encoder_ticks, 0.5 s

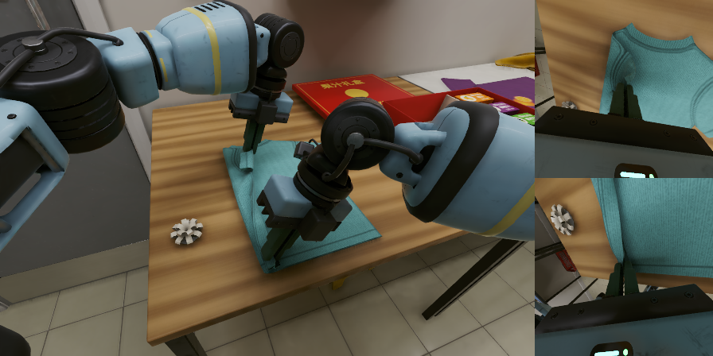R joints 122 13 -82 96 -73 78 -133, 423 78 28, -26 37 -89, 52 -72 -45, 4. L joints 137 14 -104 52 102 -105 72, 635 191 54, -16 21 -96, 56 -78 -27, 3. Torso joints 302. Base. Head 17 41. Camera 226 25 351, 72 22 -66, 30 -95 0
3438,2194,1117,3144,1222,2936,535,4,3611,2209,863,2641,3213,857,2862,3,302,0,0,2048,2245,2517

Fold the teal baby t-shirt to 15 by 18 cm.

3401,2219,1138,3140,1243,2917,497,6,3576,2142,849,2541,3194,846,2829,1,303,0,0,2048,2245,2517
